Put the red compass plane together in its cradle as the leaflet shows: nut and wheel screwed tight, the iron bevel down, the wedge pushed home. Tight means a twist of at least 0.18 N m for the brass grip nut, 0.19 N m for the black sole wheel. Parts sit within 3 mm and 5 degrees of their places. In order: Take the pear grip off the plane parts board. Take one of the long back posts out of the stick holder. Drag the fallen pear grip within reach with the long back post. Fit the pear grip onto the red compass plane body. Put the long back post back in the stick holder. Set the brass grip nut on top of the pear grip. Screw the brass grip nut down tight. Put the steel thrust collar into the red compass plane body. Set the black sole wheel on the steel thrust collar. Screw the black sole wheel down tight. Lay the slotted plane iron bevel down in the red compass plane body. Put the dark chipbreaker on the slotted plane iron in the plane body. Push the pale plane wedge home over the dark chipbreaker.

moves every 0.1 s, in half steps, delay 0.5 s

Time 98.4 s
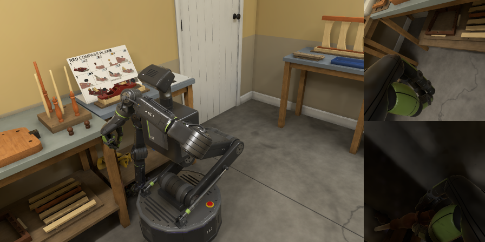C528 R374846640422503563502600498017t515526624i523557625m507558625r490543556l478541551e418746606 L425648478505600491600496505000t515458623i524450625m506451625r490459560l478460555e505630445

Re500498497
R500500497498500499500
Ri498484493m499487493e500498497
hold
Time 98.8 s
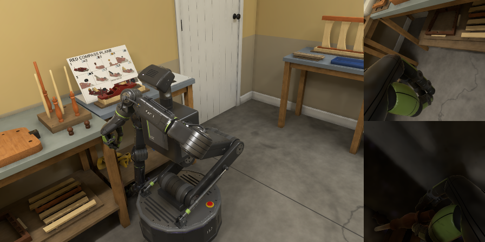C528 R373847640422504563503600497017t515526624i523557625m507558625r490543556l478541551e419746602 L425648478505600492600496505000t515458623i524450625m506451625r490459560l478460555e505630445

R500498500
Ri496486494e495498507
R500498500500502500500
R502500497
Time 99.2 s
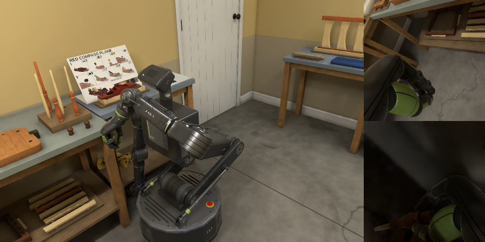C528 R373848640422506563505600496017t515526624i523557625m507558625r490543556l478541551e418746603 L425648478505600491600496505000t515458623i524450625m506451625r490459560l478460555e505630445

R508502496
R514502490
R520502485t504527491m498486493e504500505
R522500483
